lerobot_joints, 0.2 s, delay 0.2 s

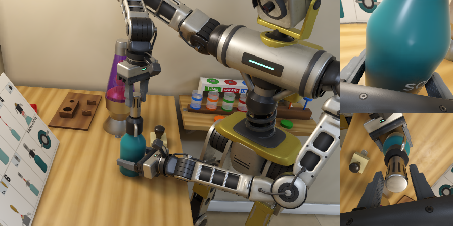R joints -32 116 37 133 -72 77 -33, 312 -261 265, 0 1 -100, 100 -2 0, 43. L joints 29 -1 -82 74 -109 6 -43, 315 -272 52, 17 -96 -23, -98 -18 0, 81. Torso joints 467. Base. Camera 901 313 728, -68 -52 -52, -65 75 11
{"right_j1.pos": -32.0, "right_j2.pos": 115.5, "right_j3.pos": 37.4, "right_j4.pos": 133.2, "right_j5.pos": -72.3, "right_j6.pos": 76.9, "right_j7.pos": -32.8, "right_grip.pos": 39, "left_j1.pos": 29.4, "left_j2.pos": -1.0, "left_j3.pos": -81.7, "left_j4.pos": 74.1, "left_j5.pos": -108.7, "left_j6.pos": 6.0, "left_j7.pos": -42.9, "left_grip.pos": 74, "t1.pos": 466.8, "forward.pos": 0.0, "left.pos": 0.0, "turn_left.pos": 0.0}

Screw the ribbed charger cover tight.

{"right_j1.pos": -34.6, "right_j2.pos": 115.2, "right_j3.pos": 40.2, "right_j4.pos": 132.9, "right_j5.pos": -72.9, "right_j6.pos": 78.4, "right_j7.pos": -84.8, "right_grip.pos": 39, "left_j1.pos": 29.3, "left_j2.pos": -1.0, "left_j3.pos": -81.6, "left_j4.pos": 74.1, "left_j5.pos": -108.7, "left_j6.pos": 6.0, "left_j7.pos": -42.9, "left_grip.pos": 64, "t1.pos": 466.9, "forward.pos": 0.0, "left.pos": 0.0, "turn_left.pos": 0.0}
